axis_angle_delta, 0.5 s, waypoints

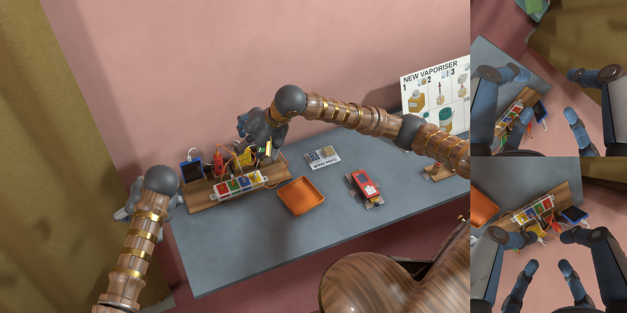R 717 81 329, 39 20 -90, 89 14 42, 59, tips 0 -40 179, 40 0 178, 0 39 179, -40 0 178. L 661 454 338, 39 15 -91, 12 97 22, 90, tips 0 55 179, 55 0 178, 0 -55 179, -55 0 179. Base. Camera -44 514 1425, 54 -27 -80, -51 -86 -6

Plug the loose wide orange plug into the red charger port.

done
